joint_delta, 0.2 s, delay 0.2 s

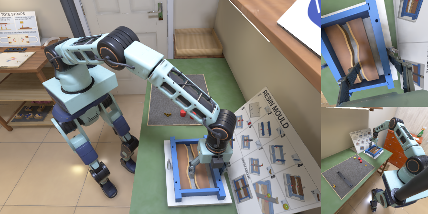R joints -5 67 9 57 -10 58 61, 676 101 50, 0 0 -100, 73 68 -1, 101. Torso joints 404. Base. Camera 765 -234 709, -49 52 -70, 76 65 -4

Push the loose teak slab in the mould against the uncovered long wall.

R489524499450501524503500
